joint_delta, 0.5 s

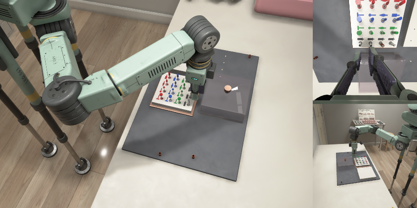R joints 52 100 -78 102 -77 99 -133, 713 1 873, 0 1 -100, -9 100 1, 18. Torso joints 563. Base. Camera 856 -524 1628, -27 48 -83, 91 40 -6

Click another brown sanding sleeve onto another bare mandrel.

R559487488382464515318500 B500500500
